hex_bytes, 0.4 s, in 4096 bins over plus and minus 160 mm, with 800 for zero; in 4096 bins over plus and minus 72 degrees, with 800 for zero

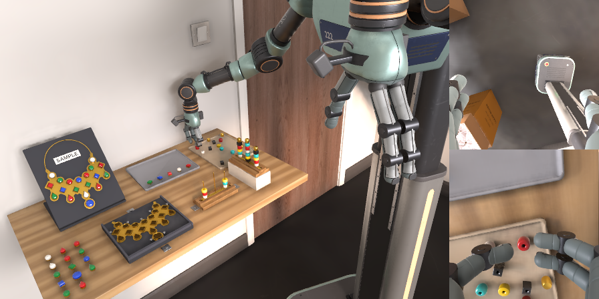R -173 710 1313, 0 100 0, -47 0 88, 20, tips 0 -20 130, 12 18 131, -12 18 130. L 162 244 428, 0 100 0, -29 0 96, 126, tips 0 75 145, 12 -74 147, -12 -74 147. Base. Camera 739, -4 49 87, 100 8 0

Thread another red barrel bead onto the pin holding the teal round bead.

7FA7FD84D800800800D6C8008008008008008008008008007FC7FD800800800800000800800800800800800800800800800800800
